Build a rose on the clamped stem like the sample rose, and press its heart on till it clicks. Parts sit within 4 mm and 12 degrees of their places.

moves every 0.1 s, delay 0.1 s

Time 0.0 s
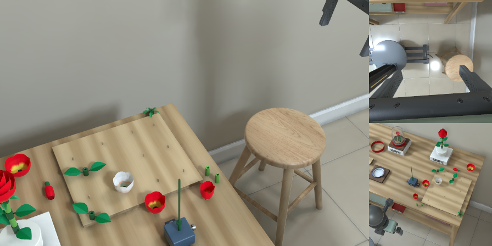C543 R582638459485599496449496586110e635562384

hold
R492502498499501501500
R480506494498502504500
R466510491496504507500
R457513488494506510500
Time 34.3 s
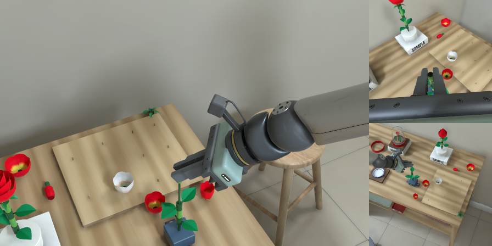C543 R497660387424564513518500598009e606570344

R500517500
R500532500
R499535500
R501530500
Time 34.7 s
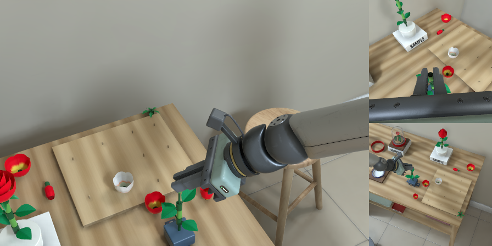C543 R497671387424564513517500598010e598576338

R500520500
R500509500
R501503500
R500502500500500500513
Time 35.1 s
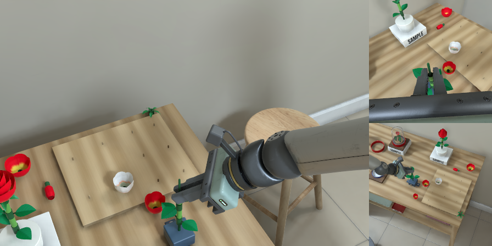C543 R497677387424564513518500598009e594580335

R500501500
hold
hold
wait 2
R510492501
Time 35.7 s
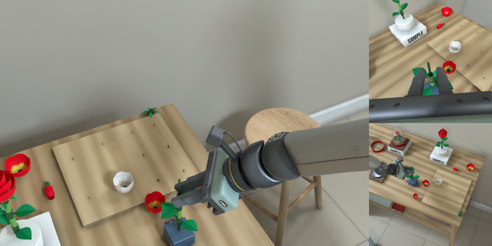C543 R497677387424564513518500598022e593580334

R519485507
R518487526500506500500
R510496545499513498500
R502504553498519498500
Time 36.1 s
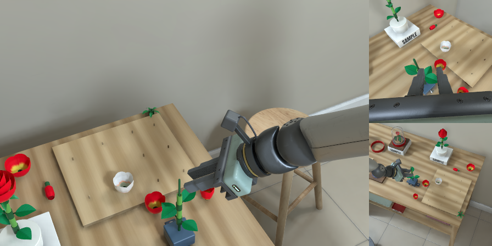C543 R503672395426564518524500597022e598576337

R497508556498524498500
R491511554499527498500
R489513554498529498538
R487514551497529498500
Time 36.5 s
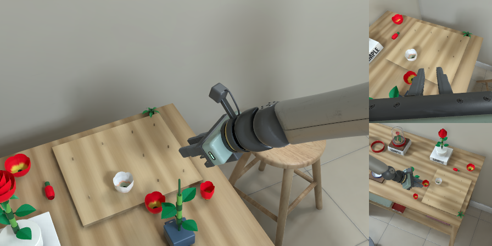C543 R500677422442568545562502578033e588581349

R485514552498528498500
R484515549498526499500
R483517547498524500500
R483517547498520500500
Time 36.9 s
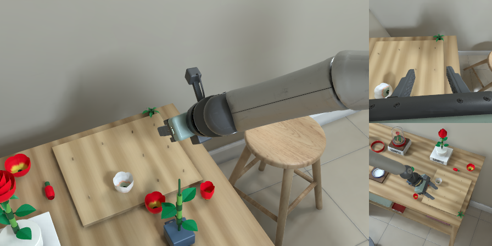C543 R494683442463571560586503550060e580588365

R483518546498514499500
R482519546499508500500
R481519545
R480520543
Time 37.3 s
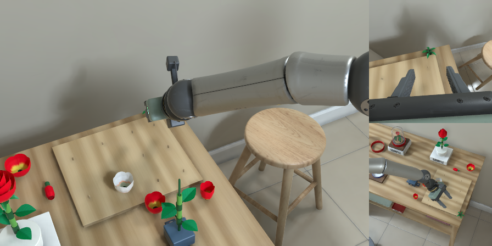C543 R486691462475573564594503533060e570604382

R481520541
R485519532
R489515521
R493507510
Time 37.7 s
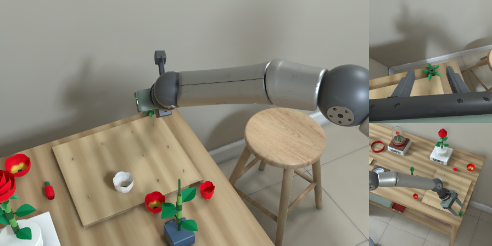C543 R479700478475573564594503533060e566623397

R497502503
hold
hold
R500508502500501500500
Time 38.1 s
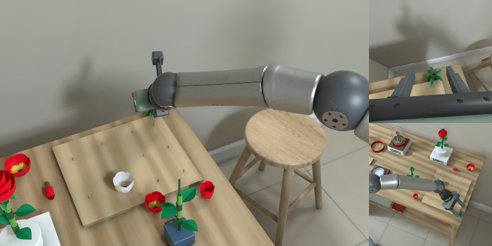C543 R477702480475572564594503533060e566628399

R499516504500502500500
R498518505
R498514504
R499510503
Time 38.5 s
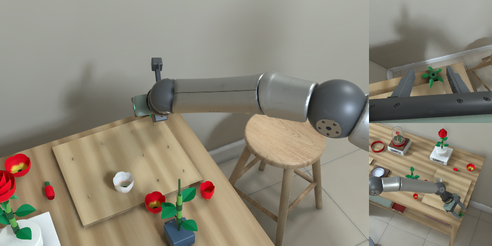C543 R477708482476572565595503532060e564635401

R499506501
R500502500
hold
R500500501500501500500
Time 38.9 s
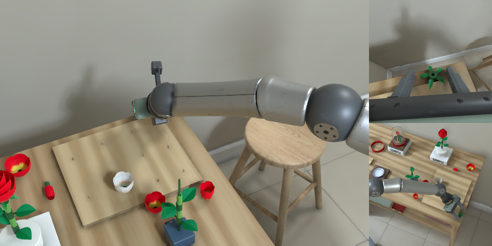C543 R477710482476572565595503532060e564636401

R500500500500501500479
R500500500
hold
hold
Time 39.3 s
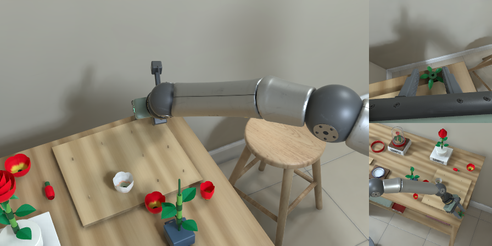C543 R477710482476572565595503531044e564637401

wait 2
R500487500
R501472498500499500500e506478504
R503462488501495500500e512457498
R506460477501491500500e514443487
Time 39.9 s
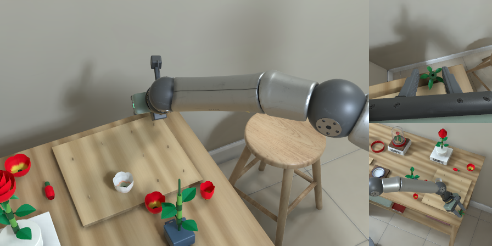C543 R477702481475572565595503532044e567626401

R508461466501487500500
R510465462502485500500
R510469459502483500500
R509471457502482500500
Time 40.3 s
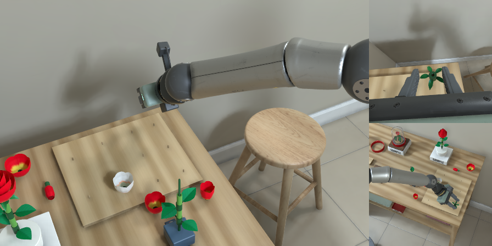C543 R480687468463570561587503549044e573606393

R510474456502481501500
R510476453502480501500
R509477452501479501500
R509478452501479501500
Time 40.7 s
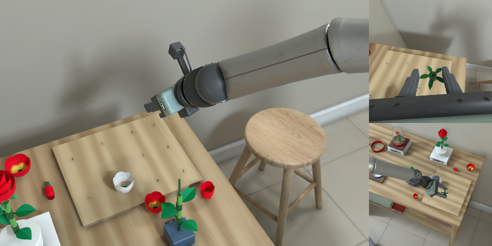C543 R485673446444567548566502575044e588583381

R509480451502480502500
R509482449502480502500
R509483448501481501500
R510484450501483502500
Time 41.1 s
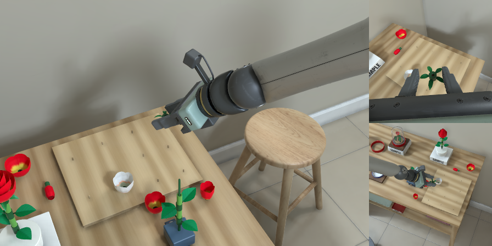C543 R490664423429564530540501592044e599573372

R509487449501484502500e522486486
R508489447501487501500
R509491451500492501500
R507495451
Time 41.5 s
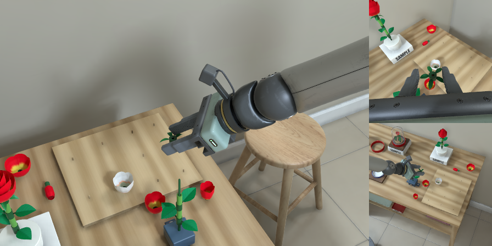C543 R494658400423562515519500598044e608567364

R505502464
R503507477
R501507489
hold
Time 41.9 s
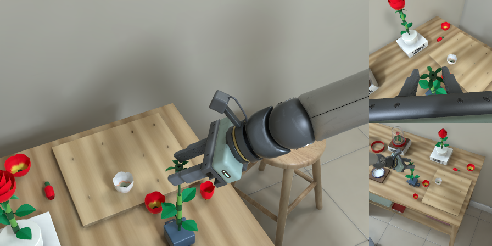C543 R496659386423562513517501598044e609567355

hold
hold
hold
R500501500
R500504500
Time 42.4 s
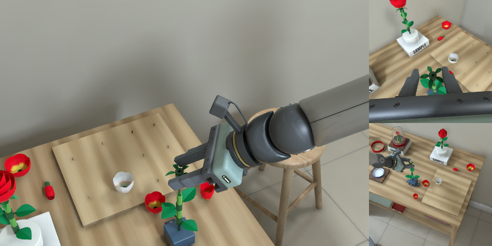C543 R496659386423562513517501598044e609567355

R500505500
R500505501
R500506501
R500505500
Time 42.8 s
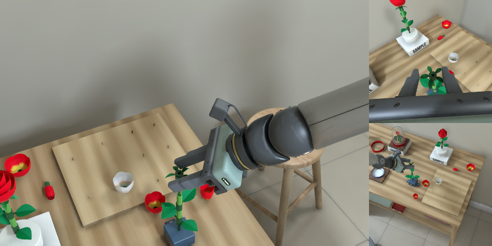C543 R496662386423562513517501598044e607568354

hold
hold
R500501500
R500509500
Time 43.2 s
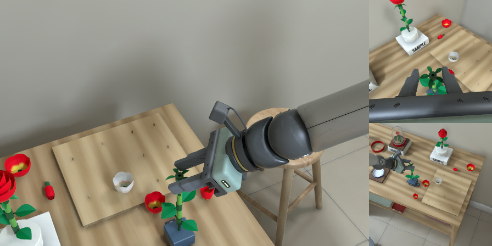C543 R496663386423562513518501598044e607568353

R500518500
R500521500
R500518500
R500512500
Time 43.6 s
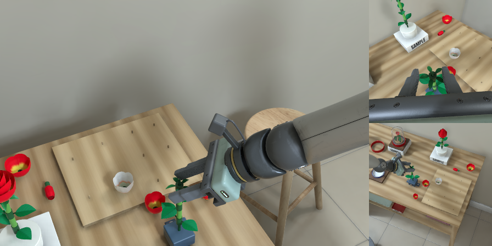C543 R496670386423562513517501598044e602571350

R500507500
R500503500
R500502500500500500513
hold
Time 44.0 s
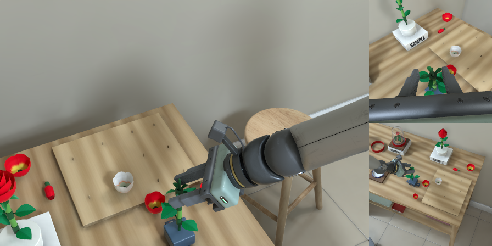C543 R496673386423562513517501598057e599573348

hold
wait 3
R509493499
R518484497500499500520
R520473495500495502500
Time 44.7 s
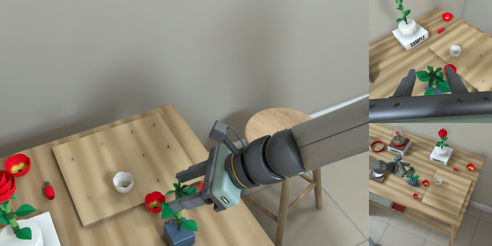C543 R498672386423562513517500598057e601572348

R516468495501491503500
R510470497501491503500
R505477498500493503500
R501489498
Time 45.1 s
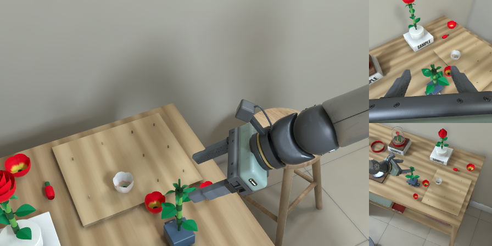C543 R505658384419558505506500600077e617564356

hold
hold
R500500500
hold
